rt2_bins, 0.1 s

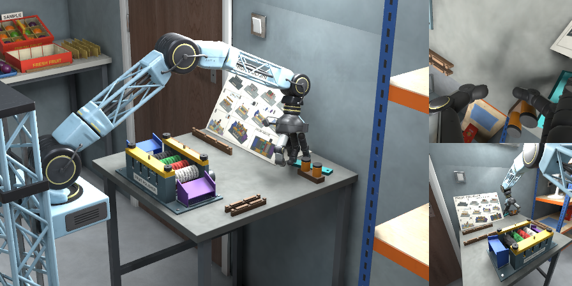R 816 -219 53, -29 -19 -94, 88 33 -34, 45, tips 0 -35 158, 30 128 154, 0 33 160, -30 124 157. Base. Camera -761 -1801 1104, 57 72 -40, 78 -62 0

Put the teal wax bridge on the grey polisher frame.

0 127 127 128 128 128 131 179 128 128 128 128 128 128 128 128 128 128 128 128 128 128 128
